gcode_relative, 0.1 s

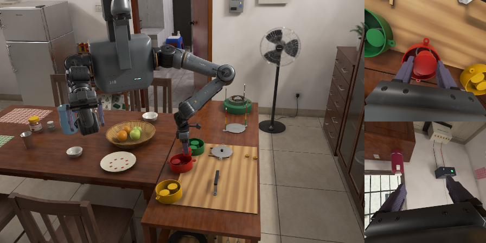R 674 -225 621, 78 0 -62, 0 100 0, 94. L 220 284 138, 6 10 -99, 92 -38 2, 52. Base. Camera 1742 -196 1144, -85 26 -46, 31 95 -3

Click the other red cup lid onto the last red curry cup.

T2 G91 G1 X-1.5 Y-1.6 Z-7.1 A0.0 B0.0 C0.0 S42.2
